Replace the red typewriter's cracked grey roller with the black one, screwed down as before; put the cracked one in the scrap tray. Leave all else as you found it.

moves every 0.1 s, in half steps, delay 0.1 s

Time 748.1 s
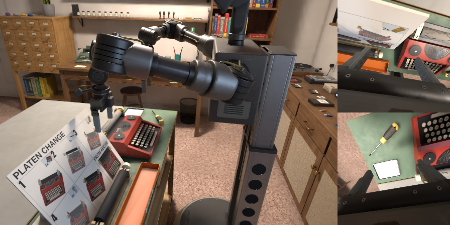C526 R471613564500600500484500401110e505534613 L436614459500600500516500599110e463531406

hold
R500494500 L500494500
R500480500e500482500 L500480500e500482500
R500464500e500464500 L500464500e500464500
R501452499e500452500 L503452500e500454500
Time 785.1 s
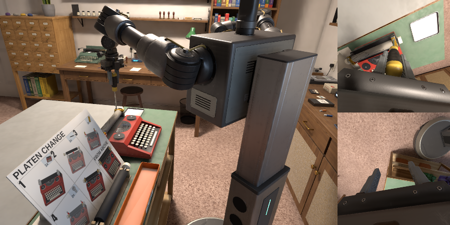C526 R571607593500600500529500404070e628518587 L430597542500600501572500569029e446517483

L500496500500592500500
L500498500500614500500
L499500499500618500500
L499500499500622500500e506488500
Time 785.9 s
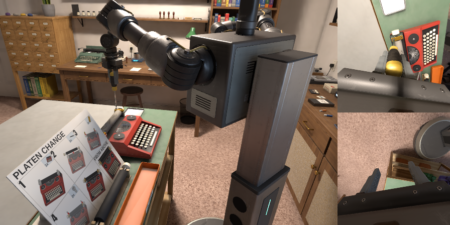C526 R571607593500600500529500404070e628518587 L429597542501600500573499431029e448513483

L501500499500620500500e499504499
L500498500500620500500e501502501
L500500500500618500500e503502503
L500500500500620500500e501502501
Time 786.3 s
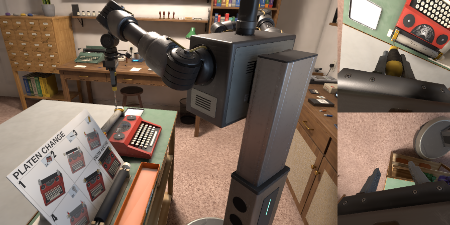C526 R571607593500600500529500404070e628518587 L429597542501600500494500400029e448513484

L500498500500620500500e501500501
L500498500500620500500e500500500
L501500499500622500500e500498500
L501500499500620500500e499500499
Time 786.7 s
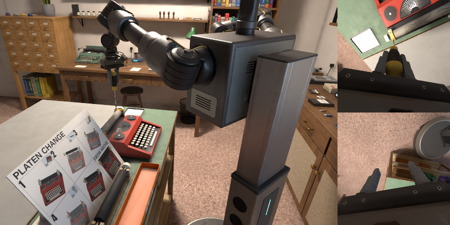C526 R571607593500600500529500404070e628518587 L429597542500600499420499441029e449513484

L500498500500620500500
L500498500500620500500e500496497
L500498500500620500500e497502497
L501500499500620500500e494502497
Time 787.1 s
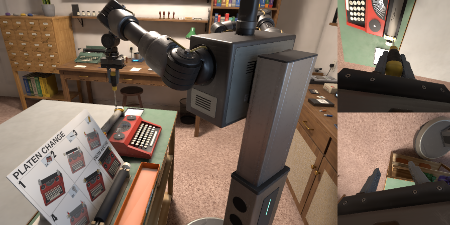C526 R571607593500600500529500404070e628518587 L430597543499600500403499524029e449512484

L500500500500612500500e499498499
L500500500500574500500
hold
L501498499500504500500
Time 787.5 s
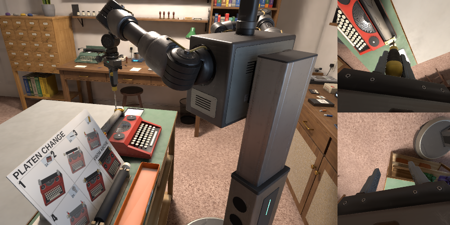C526 R571607593500600500529500404070e628518587 L430597543499600500437499577029e449512483

hold
hold
L500504500
L500508500
L501510499500502500500
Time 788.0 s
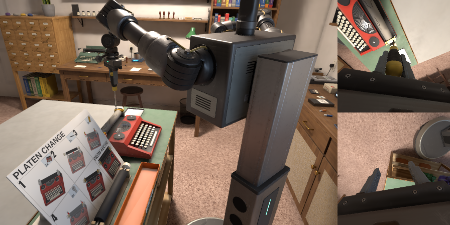C526 R571607593500600500529500404070e628518587 L430598542499600500437499577029e448513483

L501508499500494500500
L500506500500452500500
L500504500500406500500
L499504501501384499500
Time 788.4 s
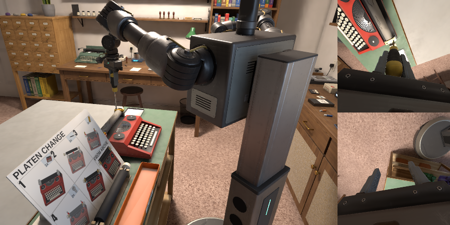C526 R571607593500600500529500404070e628518587 L430599542499600500427499568029e448514483

L497504500501380499500
L499504499501378499500e496512501
L499504499501378499500e500500503
L500504500500380500500e501496499
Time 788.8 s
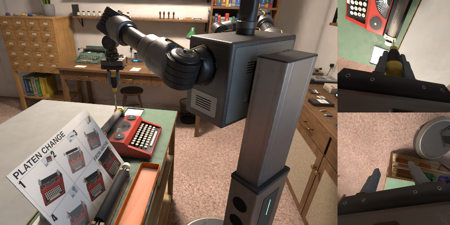C526 R571607593500600500529500404070e628518587 L430599542499600500402499479029e447518484

L500504500500378500500e500504503
L500504500500378500500e499504501
L500504500500378500500e499502499
L499504499501380499500e496502498
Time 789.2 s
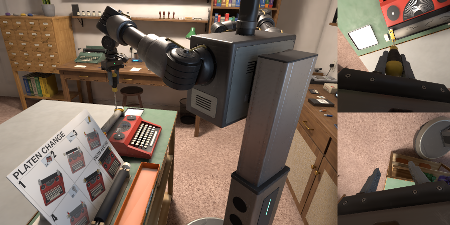C526 R571607593500600500529500404070e628518587 L430599542500600499453499412029e447518484

L499504499501378499500e496502498
L500504500501378499500e496498496
L500504500500380500500e499500499
L500504500500378500500e497506500
